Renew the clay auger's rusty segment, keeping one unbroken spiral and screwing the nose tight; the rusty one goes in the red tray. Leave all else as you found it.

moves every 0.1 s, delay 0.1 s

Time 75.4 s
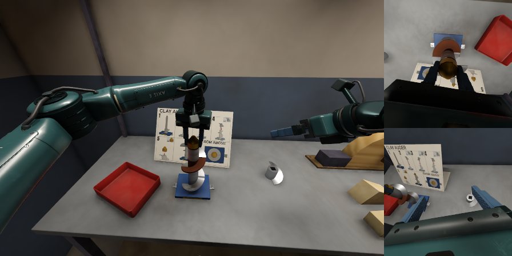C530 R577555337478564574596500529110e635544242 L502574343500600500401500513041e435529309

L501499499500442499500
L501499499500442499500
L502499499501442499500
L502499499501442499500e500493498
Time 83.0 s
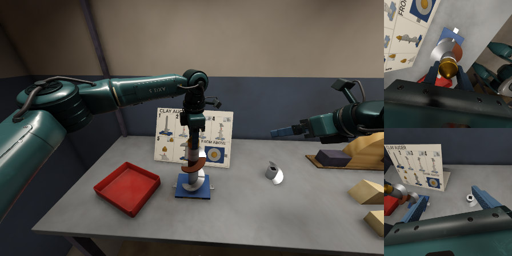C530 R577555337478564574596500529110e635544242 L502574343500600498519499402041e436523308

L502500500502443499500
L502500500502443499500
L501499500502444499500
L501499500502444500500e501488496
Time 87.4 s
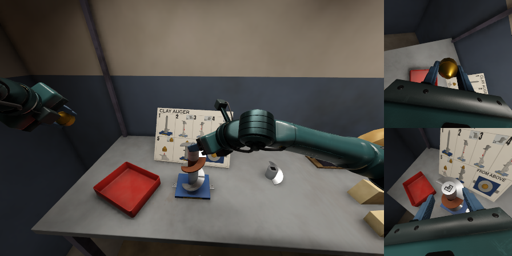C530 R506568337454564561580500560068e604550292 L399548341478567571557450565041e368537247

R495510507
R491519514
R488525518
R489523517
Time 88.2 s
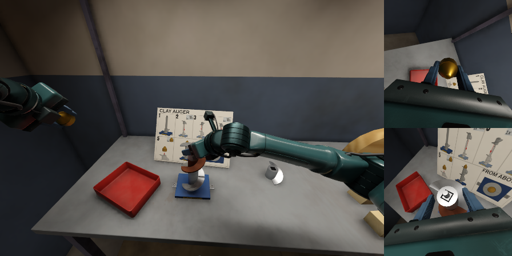C530 R500581346454564561580500560068e598557295 L399548341478567571557450565041e368537247

hold
R500500499500499500463
Re501496500
hold
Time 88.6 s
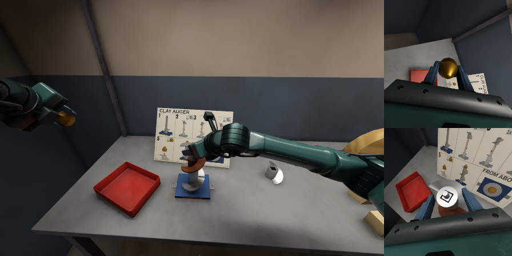C530 R500581346454564561579500561061e598557295 L399548341478567571557450565041e368537247

hold
hold
hold
hold
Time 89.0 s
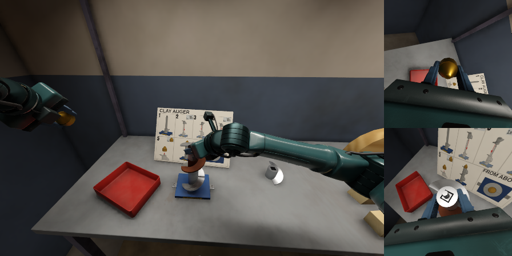C530 R500581346454565561579500561043e598556295 L399548341478567571557450565041e368537247

hold
R501489500
R501477500
R500464500
R501458499
R501457499
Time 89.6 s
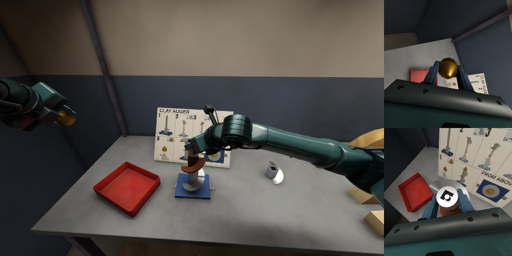C530 R500574346454565560579500561044e597553295 L399548341478567571557450565041e368537247

R501458499
R500459500
R501460503
R508467514e501484499
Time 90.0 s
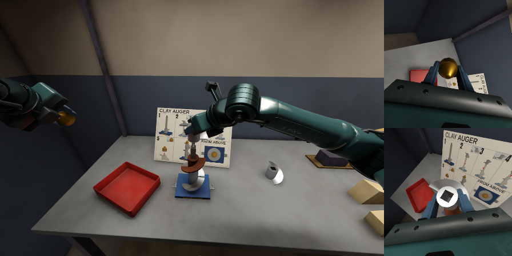C530 R500557346454565560580500561044e596544297 L399548341478567571557450565041e368537247

R516478525e504489497
R524498530
R528517527
R529535514501500500500
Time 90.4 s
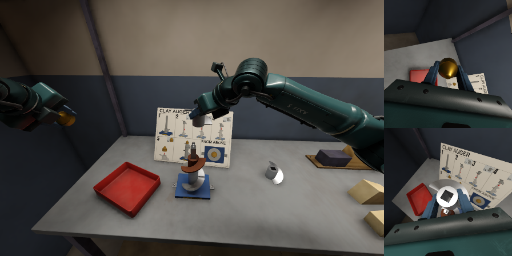C530 R506549355454565560579500561044e597540296 L399548341478567571557450565041e368537247

R527543501
R525547493
R525547492
R525547493500499500500
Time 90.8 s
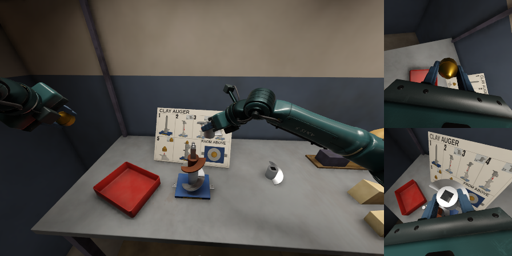C530 R517566358454564561579500561044e606551289 L399548341478567571557450565041e368537247

R525547493e521519476
R525547493e519517476
R524547493e517516476
R524547493e514516477
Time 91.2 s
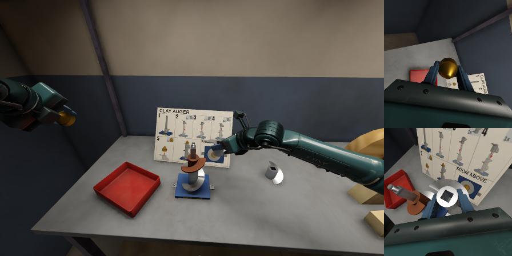C530 R527586355453565560579500562044e615559280 L399548341478567571557450565041e368537247

R523547494e512516478
R518549495e507515484
R512547497501499500500e503514489
R507536498e499513494
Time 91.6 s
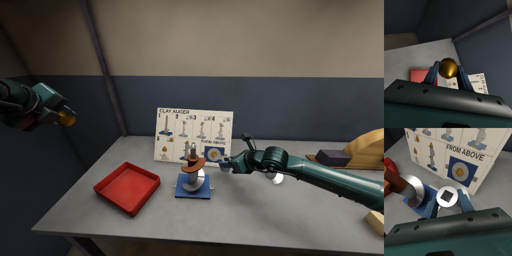C530 R536607353453565560579500562044e620566271 L399548341478567571557450565041e368537247

R503523498e498510497
R500509499e498505499
Re499501500
hold
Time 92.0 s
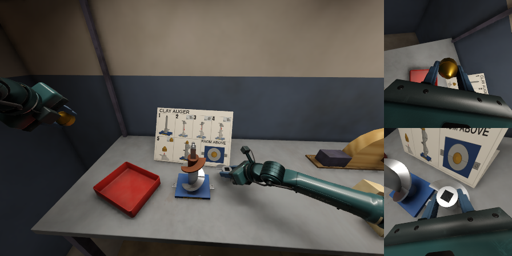C530 R538619353452564560578500562044e619571270 L399548341478567571557450565041e368537247

hold
hold
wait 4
R500505499
R500512499500500501500
